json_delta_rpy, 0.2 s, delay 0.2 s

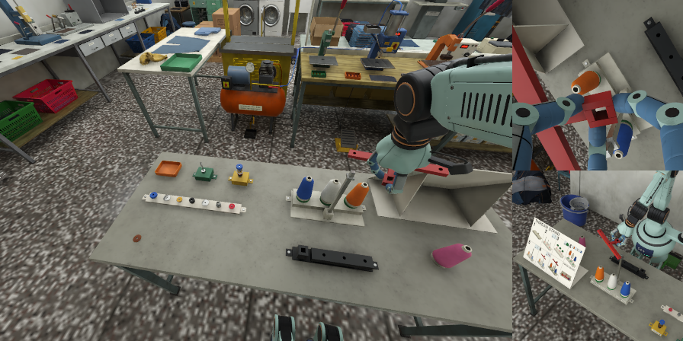R 396 -63 1113, 17 -28 -95, -39 86 -32, 26, tips 0 -22 146, 21 12 145, -14 8 145. Base. Camera 51 222 1483, 65 10 -76, 15 -99 0

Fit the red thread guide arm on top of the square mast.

{"arm": {"position": {"x": 13.1, "y": 29.4, "z": -0.8}, "rotation": {"roll": -3.2, "pitch": -1.0, "yaw": 6.5}, "grip": 0.08}}
